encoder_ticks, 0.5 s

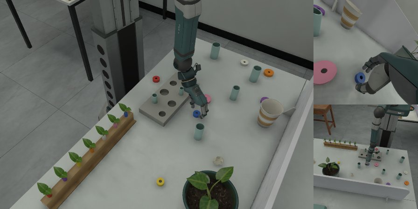R joints 12 96 83 -37 1, 536 -88 32, 0 1 -100, 97 -22 0, 45, tips 15 16 124, 24 77 125, 7 76 125. Torso joints 936. Base. Camera 918 -742 938, -45 46 -76, 72 70 0
2188,3146,2998,1629,2057,45,15,16,124,24,77,125,7,76,125,936,0,0,2048

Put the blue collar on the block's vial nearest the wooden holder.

2189,3178,2959,1635,2057,45,15,17,124,24,77,125,7,77,125,936,0,0,2048
